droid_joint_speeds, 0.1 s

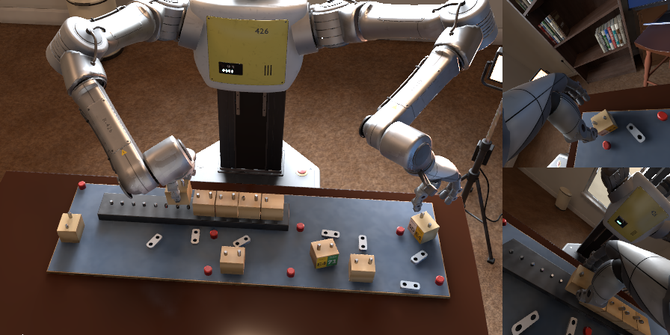R joints 107 43 -114 74 -35 98 36, 561 -127 107, 0 -1 -100, -100 0 0, 37, tips 14 23 134, 25 76 135, 6 76 135, -11 46 60. L joints 112 73 -115 106 102 -104 163, 576 453 126, 0 0 -100, 49 -87 0, 60, tips 12 -13 134, 25 -89 135, 7 -89 135, -11 -44 71. Torso joints 502. Base. Camera 1442 102 1116, -69 -5 -72, -7 100 1

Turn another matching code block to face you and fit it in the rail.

[-0.09, -0.05, -0.02, 0.00, -0.04, -0.10, -0.02, 0.78, 0.000, 0.000, 0.010, 0.000, 0.000, 0.000, 0.000, 0.000, 0.000, 0.000, 0.000, 0.000, 0.00, 0.00, 0.00, 0.00, 0.00, 0.00, 0.00, 0.43, 0.000, 0.000, 0.000, 0.000, 0.000, 0.000, 0.000, 0.000, 0.000, 0.000, 0.000, 0.000, 0.000, 0.000, 0.000, 0.00]
